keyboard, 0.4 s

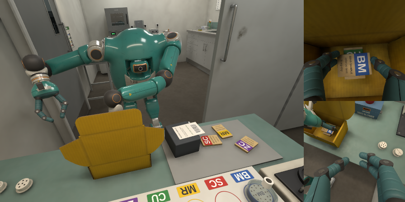R -407 327 465, 33 82 -46, -80 -1 -60, 23, tips 0 -21 145, 12 19 147, -12 19 147. L -144 470 371, 9 88 -46, -99 5 -10, 77, tips 0 48 146, 12 -43 147, -12 -50 147. Base. Camera 504, -3 51 86, 100 5 0

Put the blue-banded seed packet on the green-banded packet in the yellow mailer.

L> z8 thumb 0 7 0 index 0 -4 0 middle 0 -8 0
